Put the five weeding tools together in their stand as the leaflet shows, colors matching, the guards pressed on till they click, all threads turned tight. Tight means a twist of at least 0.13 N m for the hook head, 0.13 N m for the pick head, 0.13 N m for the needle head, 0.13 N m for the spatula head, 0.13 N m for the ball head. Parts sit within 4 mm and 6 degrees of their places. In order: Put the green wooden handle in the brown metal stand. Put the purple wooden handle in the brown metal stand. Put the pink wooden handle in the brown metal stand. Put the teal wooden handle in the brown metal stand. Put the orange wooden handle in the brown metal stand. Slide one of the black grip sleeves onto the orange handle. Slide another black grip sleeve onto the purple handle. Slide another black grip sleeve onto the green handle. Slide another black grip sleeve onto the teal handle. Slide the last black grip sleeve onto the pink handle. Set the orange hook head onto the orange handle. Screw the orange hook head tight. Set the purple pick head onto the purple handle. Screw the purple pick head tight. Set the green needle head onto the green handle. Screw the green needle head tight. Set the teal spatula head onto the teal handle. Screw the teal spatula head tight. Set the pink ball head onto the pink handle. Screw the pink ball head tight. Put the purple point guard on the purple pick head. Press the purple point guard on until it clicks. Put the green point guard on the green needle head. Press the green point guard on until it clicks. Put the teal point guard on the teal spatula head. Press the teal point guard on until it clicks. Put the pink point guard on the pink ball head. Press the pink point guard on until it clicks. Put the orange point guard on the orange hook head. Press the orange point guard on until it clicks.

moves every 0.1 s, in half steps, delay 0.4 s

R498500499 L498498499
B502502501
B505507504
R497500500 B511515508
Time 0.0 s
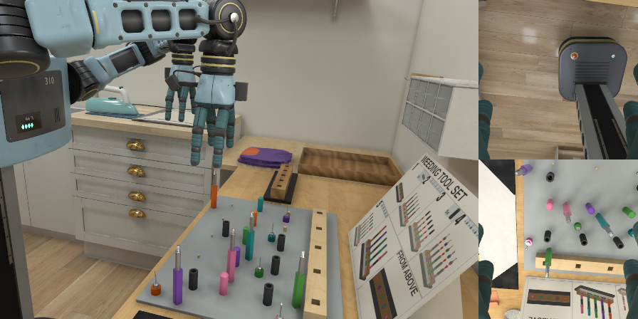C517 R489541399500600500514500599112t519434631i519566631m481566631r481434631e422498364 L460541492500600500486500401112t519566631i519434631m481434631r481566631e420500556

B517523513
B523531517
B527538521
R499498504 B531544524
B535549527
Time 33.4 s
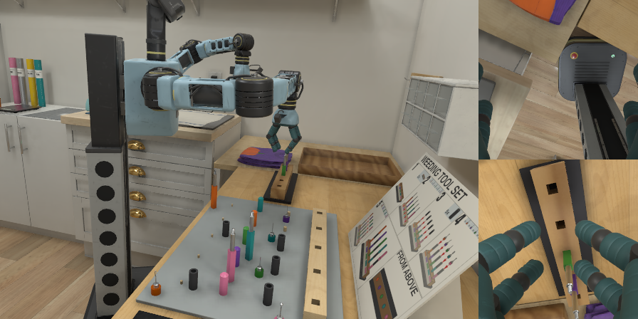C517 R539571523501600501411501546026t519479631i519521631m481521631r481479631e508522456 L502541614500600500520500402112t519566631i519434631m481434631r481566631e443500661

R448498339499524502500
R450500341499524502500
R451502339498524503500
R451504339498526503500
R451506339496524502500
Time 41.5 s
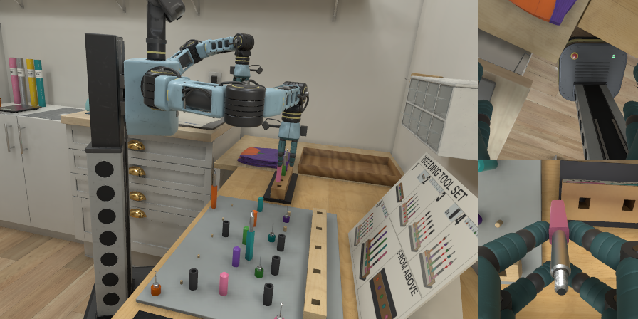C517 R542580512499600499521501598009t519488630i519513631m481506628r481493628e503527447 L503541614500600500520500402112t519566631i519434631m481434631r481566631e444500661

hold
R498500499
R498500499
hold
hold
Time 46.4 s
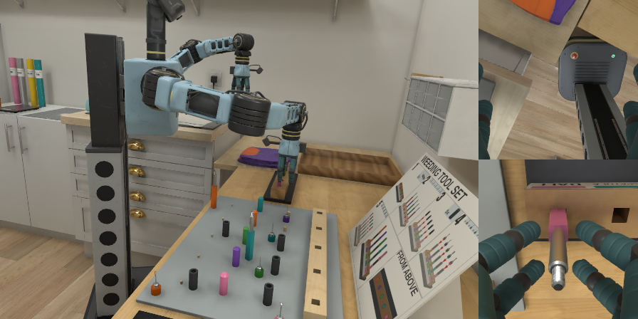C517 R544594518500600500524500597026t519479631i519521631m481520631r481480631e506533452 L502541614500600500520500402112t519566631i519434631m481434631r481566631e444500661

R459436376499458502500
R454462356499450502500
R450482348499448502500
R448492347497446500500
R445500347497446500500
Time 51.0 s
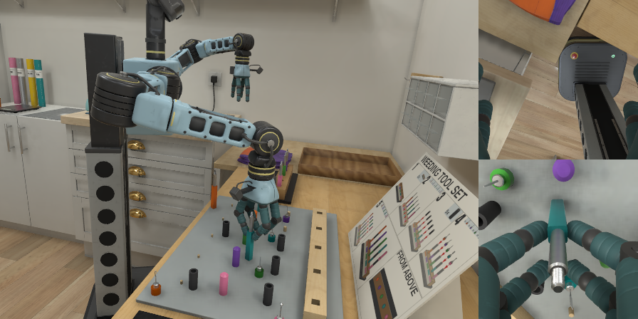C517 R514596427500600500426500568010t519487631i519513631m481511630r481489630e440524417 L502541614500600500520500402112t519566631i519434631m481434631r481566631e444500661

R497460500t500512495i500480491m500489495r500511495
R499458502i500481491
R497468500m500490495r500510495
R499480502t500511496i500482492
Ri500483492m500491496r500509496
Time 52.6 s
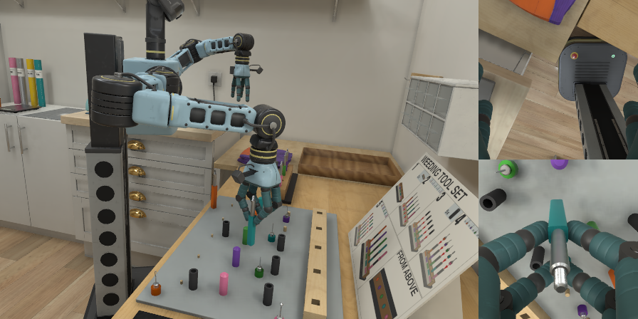C517 R515586430500600500426500567009t519487631i519512631m481506628r481494628e440524417 L502541614500600500520500402112t519566631i519434631m481434631r481566631e444500661

R539436651501480498500t500507497
R539440654503480500500
R539442654503480500500m500496498
R540446657502480501500e640484569
R540450657500480500500t500508497i500487494m500495497r500505497
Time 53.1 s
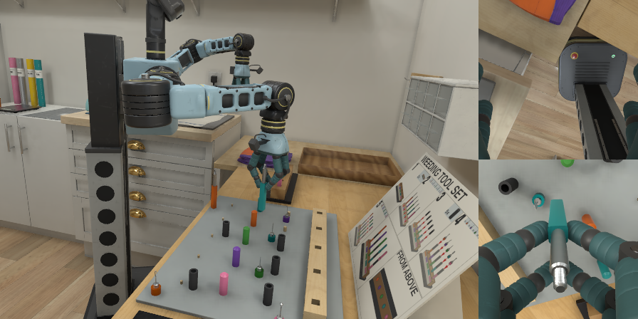C517 R522574456500600499418500558009t519487631i519513631m481507629r481494628e456524417 L502541614500600500520500402112t519566631i519434631m481434631r481566631e444499661

R540456660501480498500
R540462660501480498500i500486494m500494497r500506497
R539472661503480500500t500509496m500493497
R539484661503480500500t500510496i500485493r500507497
R540508657501480498500i500484493m500492497e582488628
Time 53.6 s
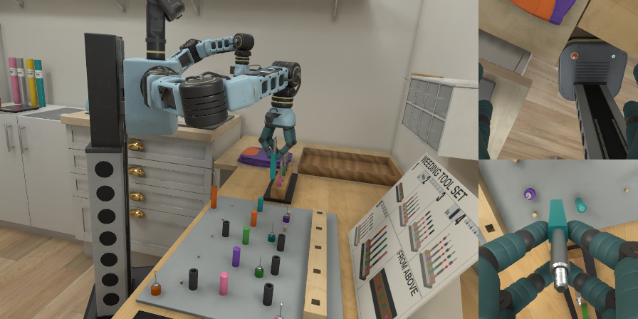C517 R530564486500600499411500546009t519487631i519512631m481507628r481494628e483523428 L503541614500600500520500402112t519566631i519434631m481434631r481566631e444500661

R538534649501480498500
R531574624501484498500
R524606596502486497500
R516618566
R511608543502494497500
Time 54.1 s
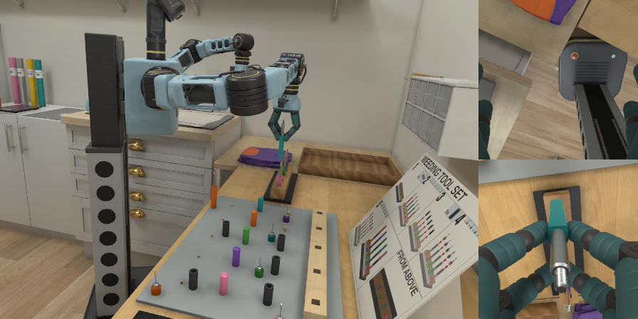C517 R539559517499600499406499534009t519488630i519512631m481506628r481494628e505519451 L502541614500600500520500402112t519566631i519434631m481434631r481566631e444500661

R506580522t500509497i500485494m500494497
R503552510
hold
R500512500t500508497i500486494r500506498
Rm500495498r500505498
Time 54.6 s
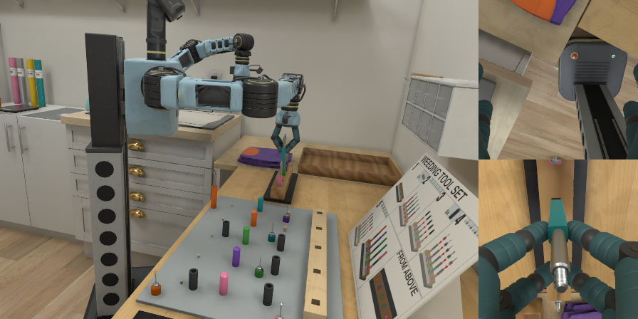C517 R544576537499600499403500526009t519488630i519512631m481506628r481494628e512525467 L502541614500600500520500402112t519566631i519434631m481434631r481566631e444500661

Ri500487494m500496498
Rt500507497r500505498
Ri500488495r500504498
Rm500496498
hold
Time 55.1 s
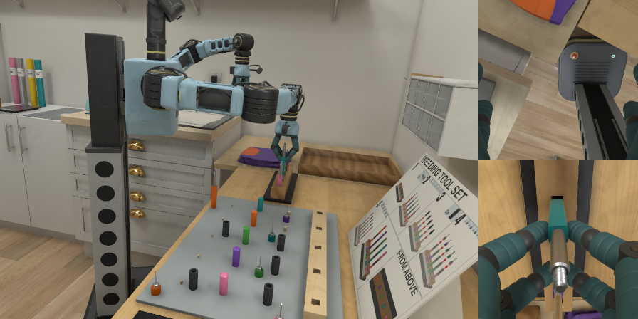C517 R544583538500600500403500525009t519487631i519512631m481506628r481494628e513528468 L502541614500600500520500402112t519566631i519434631m481434631r481566631e443500661

R498498496t500508497i500487494m500495497r500505497
Rm500494497r500506497
Ri500486494
Rt500509497r500506497
Ri500485494m500493497r500507497
hold
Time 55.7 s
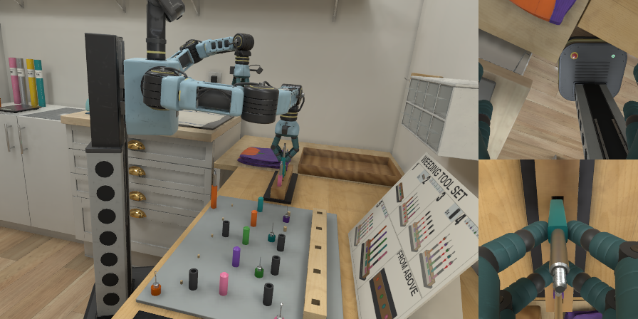C517 R544583538500600500403500525009t519487631i519512631m481507628r481494628e513528468 L502541614500600500520500402112t519566631i519434631m481434631r481566631e444500661

Rr500506497
Ri500486494m500494498
R498500499t500508497i500487494m500495498r500505498
R497504500
R497508500i500488495m500496498r500504498
R497512500t500507497
R498514499
R498514499
R497514498t500508497m500495498
R497516498i500487494r500505498
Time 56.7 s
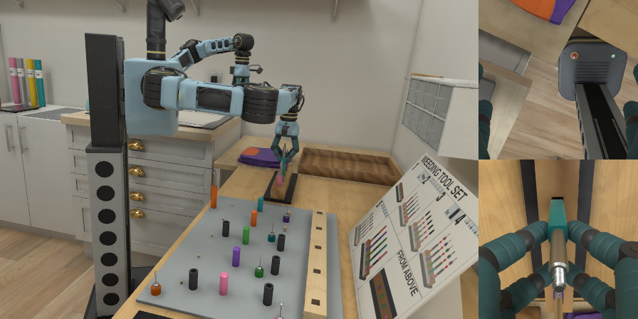C517 R544583538500600500403500525009t519487631i519512631m481507628r481494628e513528468 L502541614500600500520500402112t519566631i519434631m481434631r481566631e444500661

R497514498i500486494m500494497
hold
Rr500506497
hold
hold
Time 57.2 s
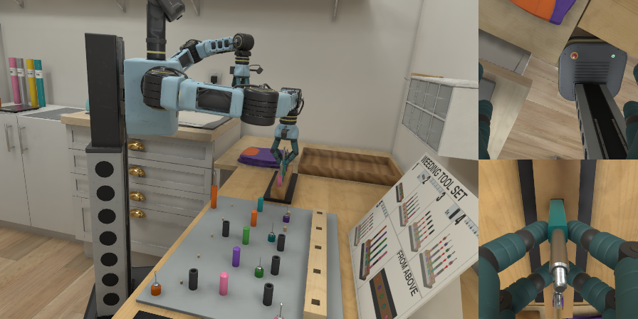C517 R544586538500600500403500525009t519487631i519512631m481507628r481494628e513530468 L502541614500600500520500402112t519566631i519434631m481434631r481566631e444500661

R500508500e500498503
R500520500e500500503
R500530500
R500534500
R500532497
R500526497t500507498i500490496m500496498r500504498
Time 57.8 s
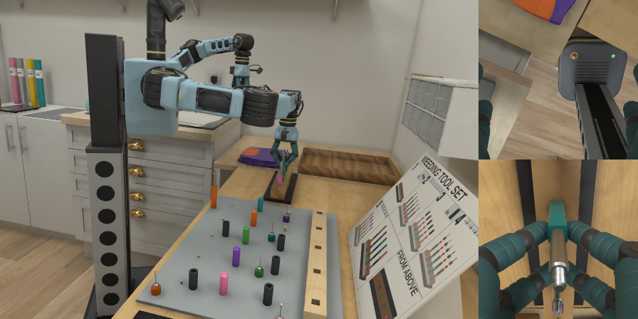C517 R544588538500600500403500525009t519487631i519512631m481506628r481494628e512530468 L502541614500600500520500402112t519566631i519434631m481434631r481566631e444500661

Rt500502499i500496498m500499499r500501499
Rt500499500i500501500m500501500r500499500
Rt500497500i500503500m500503500r500497500
Rt500495500i500505500m500505500r500495500
Rt500492500i500508500m500510502r500490502
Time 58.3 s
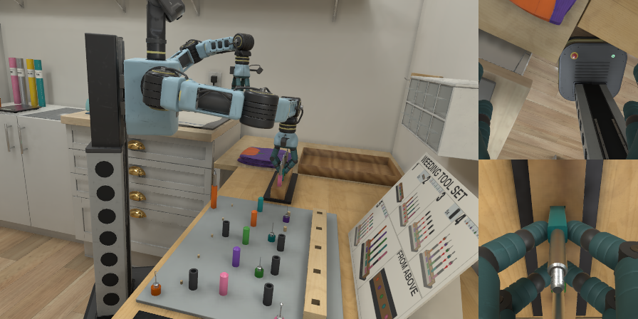C517 R544594538500600500403500525009t519487631i519512631m481506628r481494628e512532469 L502541614500600500520500402112t519566631i519434631m481434631r481566631e444500661

Rt500495500i500506500m500510502r500490502
Rt500498500m500508502r500491502
Ri500501500m500505501
R498494499
R498476499
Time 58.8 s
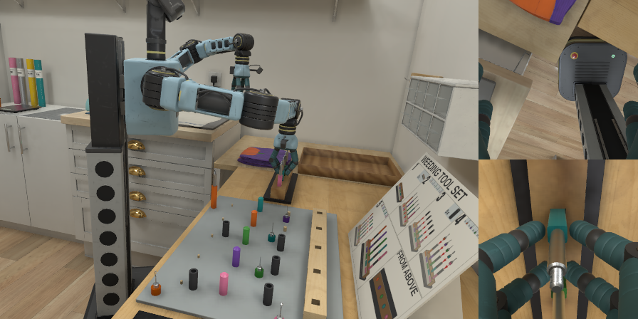C517 R544595538500600500403500525020t519481631i519518631m481512629r481489629e512532469 L502541614500600500520500402112t519566631i519434631m481434631r481566631e444500661

R498450499
R498416499
R498388499
R498368499
R497364500
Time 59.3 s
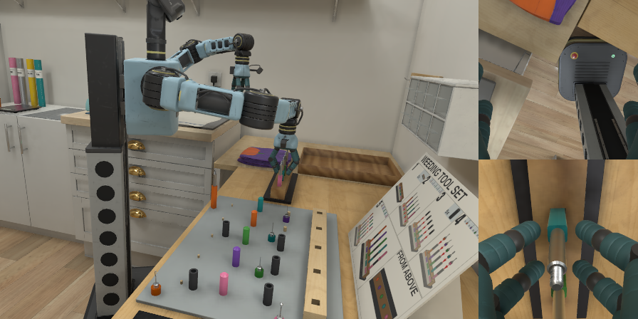C517 R544594538500600500403500525026t519479631i519521631m481520631r481480631e512532469 L502541614500600500520500402112t519566631i519434631m481434631r481566631e444500661

R497378500e500446510
R497400500
R497436498
R497466498
hold
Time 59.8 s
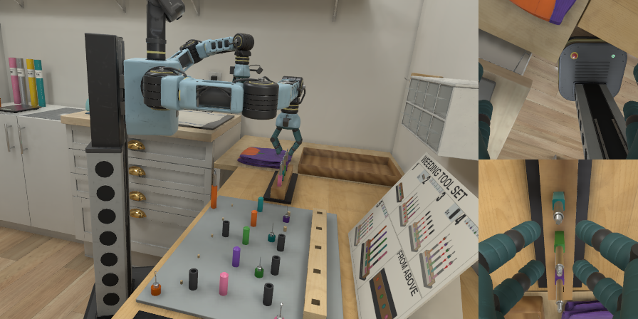C517 R545574538501600500403501525026t519479631i519521631m481520631r481480631e513524468 L502541614500600500520500402112t519566631i519434631m481434631r481566631e444500661

R498496499
hold
hold
B499504500
B497516500
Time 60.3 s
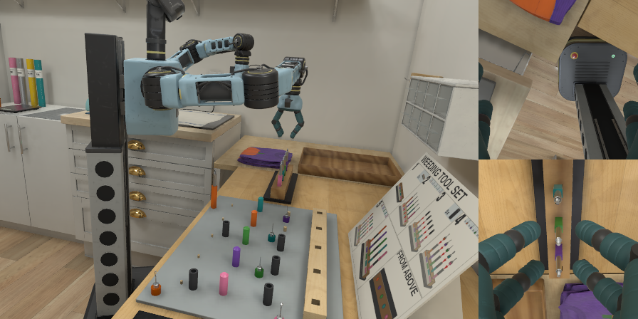C517 R544561538500600500403500525026t519479631i519521631m481520631r481480631e513518469 L502541614500600500520500402112t519566631i519434631m481434631r481566631e444500661

B495530500
B494539501
B494536501
R498498503 B496524501
hold
B500501500
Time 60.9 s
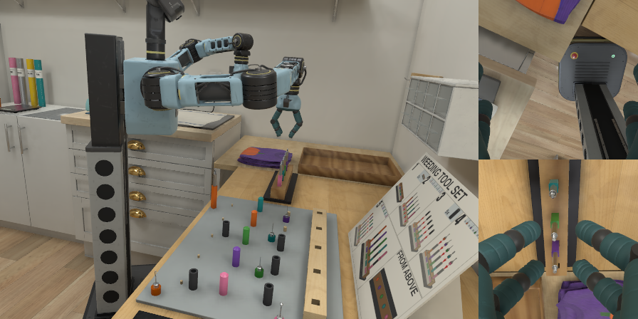C517 R543561542500600501403500525026t519479631i519521631m481520631r481480631e510518475 L501541618500600501520501402112t519566631i519434631m481434631r481566631e441500667

B500500499
B500502500
B500504500
B499506500
B499507500
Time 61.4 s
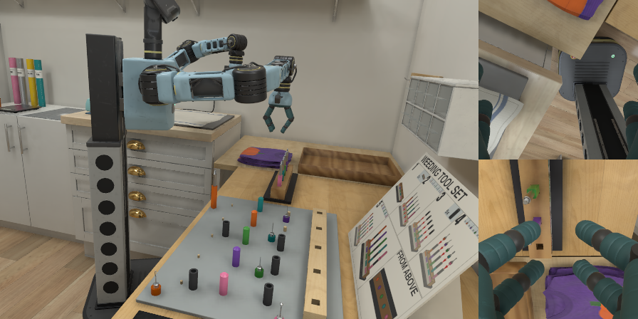C517 R539561554500600500403500525026t519479631i519521631m481520631r481480631e507518485 L496541630500600500520500402112t519566631i519434631m481434631r481566631e438499676

B499507500
B499508500
B498509500
B498509500
B498510500
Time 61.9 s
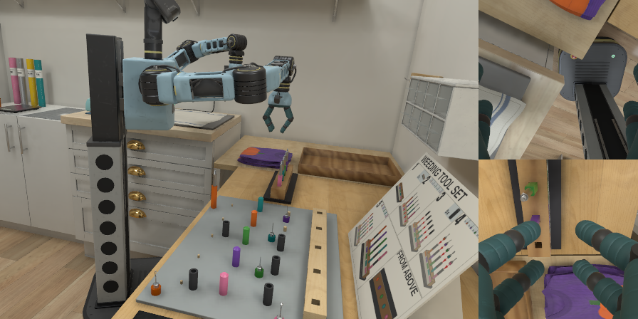C517 R538561556500600500403500525026t519479631i519521631m481520631r481480631e506518487 L496541632500600500520500402112t519566631i519434631m481434631r481566631e437500679

B499510500
B499511500
B498511501
B498511501
B498511500
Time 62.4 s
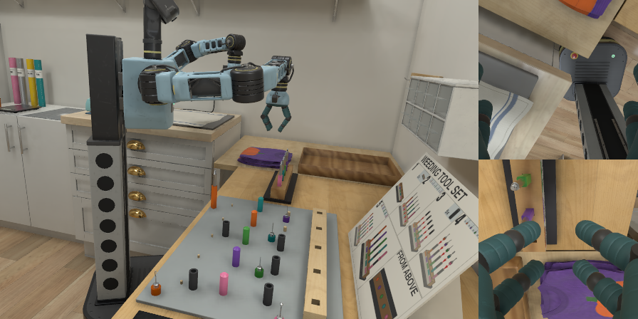C517 R536561560500600500403500525026t519479631i519521631m481520631r481480631e504518491 L494541636500600500520500402112t519566631i519434631m481434631r481566631e435500683

B498511500
B498511500
B498511500
B499511500
B499510500
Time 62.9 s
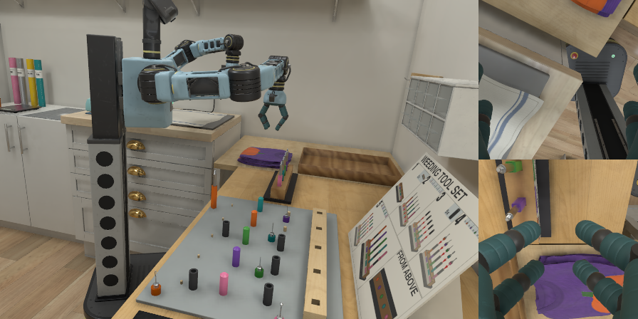C517 R534561565500600500403500525026t519479631i519521631m481520631r481480631e503518497 L492541642500600500520500402112t519566631i519434631m481434631r481566631e433500688

B499509500
B498509500
B498508500
B499507500
B499506500
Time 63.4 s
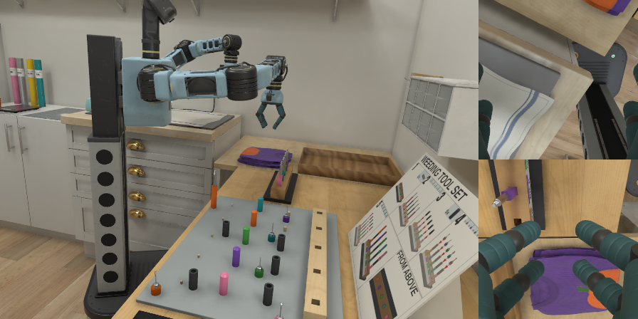C517 R532561571500600500403500525026t519479631i519521631m481520631r481480631e501518502 L490541647500600500520500402112t519566631i519434631m481434631r481566631e431500694

B499506500
B499505500
hold
B500502500
hold
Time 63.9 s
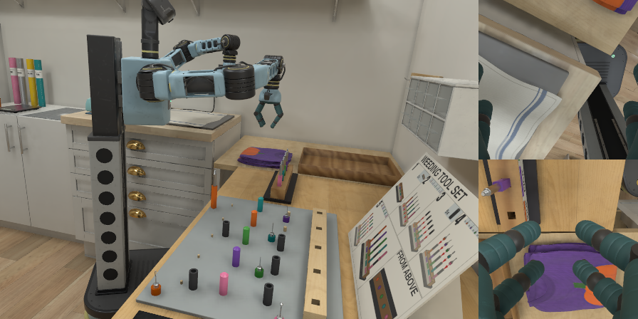C517 R531561574500600500403500525026t519479631i519521631m481520631r481480631e499518506 L489541650500600500520500402112t519566631i519434631m481434631r481566631e430500697

hold
hold
B500502501
B499503501
B499504500
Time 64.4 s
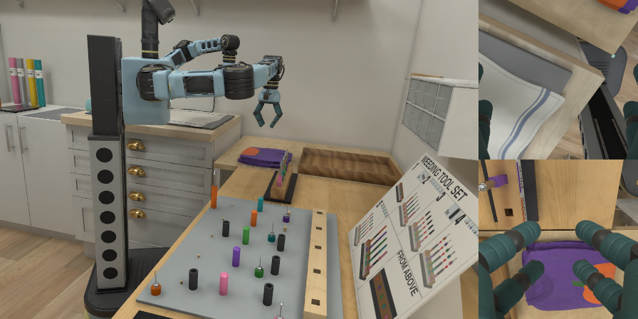C517 R530561576500600500403500525026t519479631i519521631m481520631r481480631e499518507 L488541652500600500520500402112t519566631i519434631m481434631r481566631e429500699

B499504500
B500504500
B499505500
B499505500
B499505500
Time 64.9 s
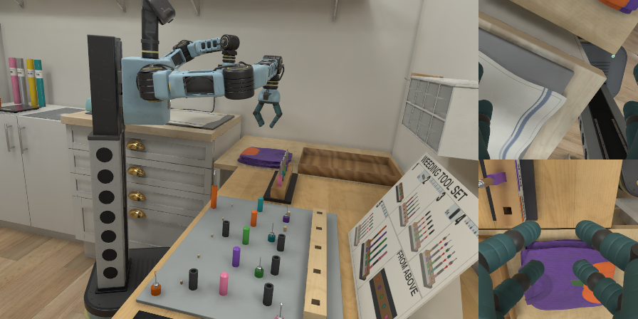C517 R530561577500600500403500525026t519479631i519521631m481520631r481480631e498518508 L488541653500600500520500402112t519566631i519434631m481434631r481566631e428500700

B499505500
B499506500
B499505500
B500505500
B501496500
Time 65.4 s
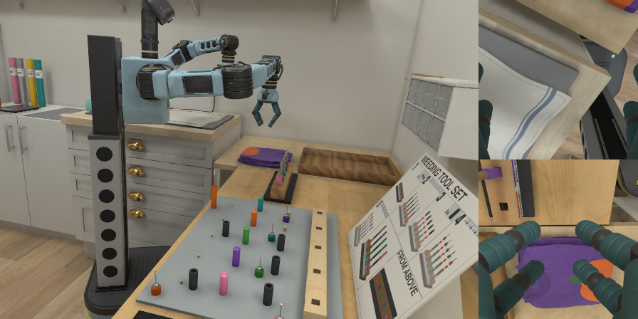C517 R529561579500600500403500525026t519479631i519521631m481520631r481480631e498518510 L487541655500600500520500402112t519566631i519434631m481434631r481566631e428500702

B502490501
B502489500
hold
hold
hold
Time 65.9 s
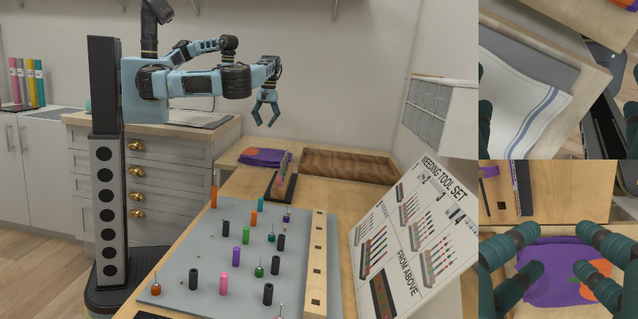C517 R529561579500600500403500525026t519479631i519521631m481520631r481480631e497518511 L486541656500600500520500402112t519566631i519434631m481434631r481566631e427500703

hold
hold
hold
hold
hold
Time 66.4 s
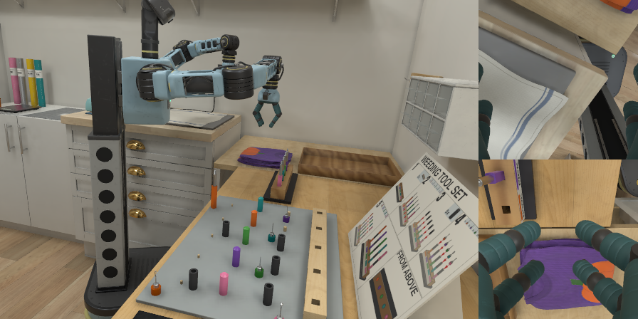C517 R530561577500600500403500525026t519479631i519521631m481520631r481480631e498518509 L487541654500600500520500402112t519566631i519434631m481434631r481566631e428500700

hold
hold
hold
hold
hold
hold
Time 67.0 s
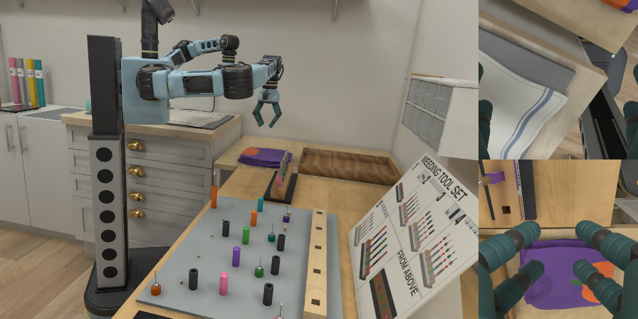C517 R530561577500600500403500525026t519479631i519521631m481520631r481480631e498518509 L487541653500600500520500402112t519566631i519434631m481434631r481566631e428500700

hold
B500498500
B501496500
B501494500
hold
R496500492 B500501500
R481498469500506500500
R465498443500512500500
R450498402500518500500
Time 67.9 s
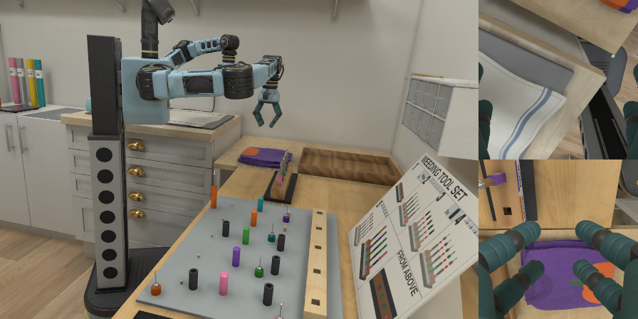C517 R530561576500600500403500525026t519479631i519521631m481520631r481480631e498518507 L488541652500600500520500402112t519566631i519434631m481434631r481566631e429500699

R439500370502524501500
R430504354500526503500
R424506349499528502500
R423512351499528502500
R423518351498528503500
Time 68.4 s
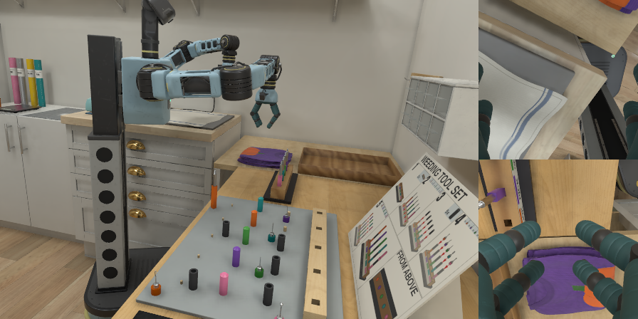C517 R526561570501600500404501529026t519479631i519521631m481520631r481480631e496519500 L488541653500600499520500402112t519566631i519434631m481434631r481566631e429500699

R424526349498528503500
R424532349498528503500
R423536351499528502500
R423542353499528502500
R425546355498528503500e320508452 Le504500498
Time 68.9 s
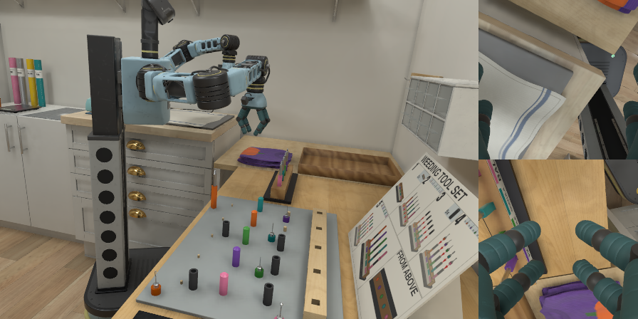C517 R513562541501600501411501546026t519479631i519521631m481520631r481480631e479522473 L488541652500600500520500402112t519566631i519434631m481434631r481566631e429500699

R427548361498526503500e327508469
R436544380499522502500
R447540403499518502500
R462528433
R476518458497508500500
